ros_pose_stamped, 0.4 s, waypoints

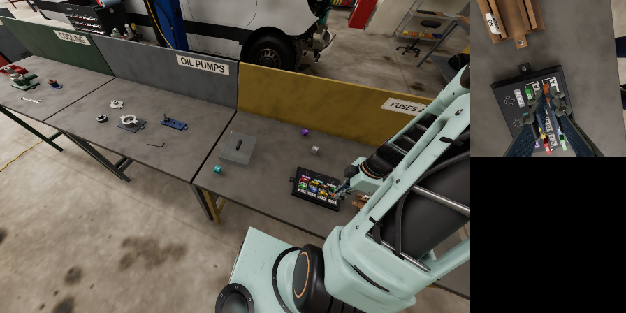R 379 -120 83, -1 0 -100, -100 -1 1, 8. Base. Camera -13 164 677, 53 23 -81, 40 -92 0
pose: {position: {x: 0.3788, y: -0.1205, z: 0.0826}, orientation: {x: 0.712, y: -0.702, z: -0.002, w: 0.002}}
gripper: {position: 0.0075}
base: {forward: 0.0000, left: 0.0000, turn_left: 0.000}

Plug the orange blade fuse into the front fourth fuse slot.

pose: {position: {x: 0.3784, y: -0.1197, z: 0.0777}, orientation: {x: 0.711, y: -0.704, z: -0.005, w: -0.001}}
gripper: {position: 0.0000}
base: {forward: 0.0002, left: -0.0002, turn_left: 0.001}
